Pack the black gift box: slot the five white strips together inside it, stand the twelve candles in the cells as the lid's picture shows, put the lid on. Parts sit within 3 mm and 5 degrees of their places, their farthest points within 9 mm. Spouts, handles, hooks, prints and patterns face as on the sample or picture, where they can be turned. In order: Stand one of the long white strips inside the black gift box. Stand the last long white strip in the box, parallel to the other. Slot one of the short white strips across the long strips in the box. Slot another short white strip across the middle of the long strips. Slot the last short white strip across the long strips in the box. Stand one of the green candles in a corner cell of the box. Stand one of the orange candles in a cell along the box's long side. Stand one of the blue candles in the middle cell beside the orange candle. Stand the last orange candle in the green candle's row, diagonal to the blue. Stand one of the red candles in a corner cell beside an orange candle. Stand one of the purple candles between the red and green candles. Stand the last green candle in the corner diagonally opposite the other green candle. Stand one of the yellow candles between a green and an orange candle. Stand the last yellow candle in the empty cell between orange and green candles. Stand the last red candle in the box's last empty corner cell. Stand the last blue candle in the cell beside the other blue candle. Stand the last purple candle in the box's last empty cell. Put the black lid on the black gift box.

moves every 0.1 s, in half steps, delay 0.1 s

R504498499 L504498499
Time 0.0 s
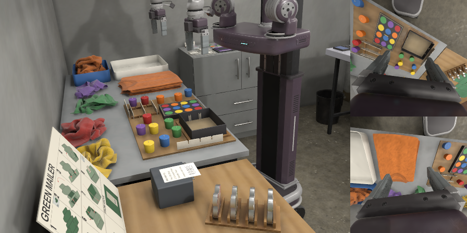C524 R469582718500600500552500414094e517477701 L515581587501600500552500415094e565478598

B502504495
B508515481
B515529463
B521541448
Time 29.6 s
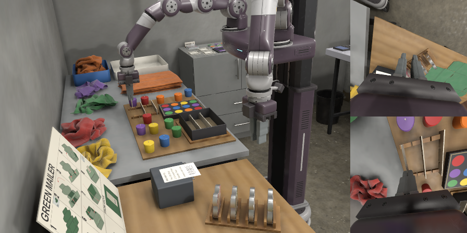C524 R436636617497600500598503518001e488535635 L550623470501600500545500411016e564507506

R595488451498552501500
R597498451498558501500
R597500451496562499500
R597500451495564498500
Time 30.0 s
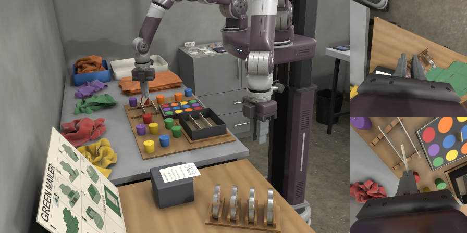C524 R455632606496600499598504480001e497521627 L551623469501600500545500411016e564507506

R597500451495566498500
R598500448495566498500
R596500449495564498500
R595500451495562498500
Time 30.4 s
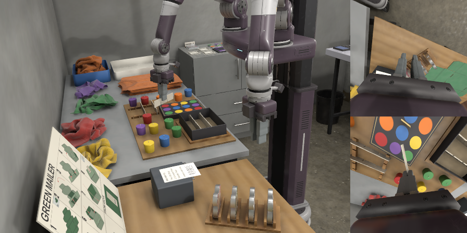C524 R476633594495600497577502436001e506515617 L550623469501600500545500411016e563507506

R597500451494558496500
R597502451494552496500
R593506452497546497500
R578510462501534502500
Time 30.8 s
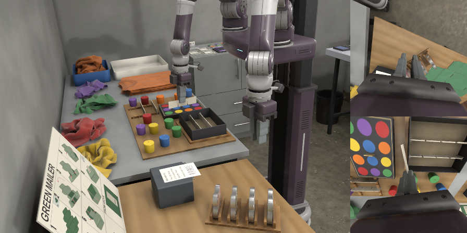C524 R496633583495600496544498410001e518512608 L550623469501600500545500411016e563507506

R554510474505520507500
R529506485502510506500
R511502496
hold
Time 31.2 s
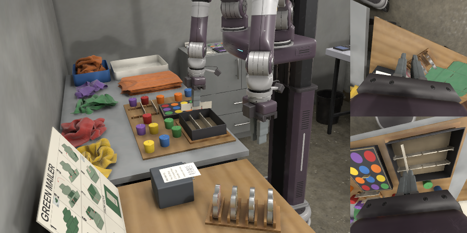C524 R508635576491600498527501404001e527514601 L551623469501600500545500411016e563507506

hold
hold
hold
hold
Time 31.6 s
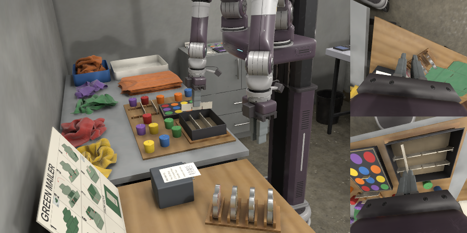C524 R508635576492600498527500404001e528514601 L550623469501600500545500411016e563507506

hold
hold
R503510501500502500500
R503522501
R503522501
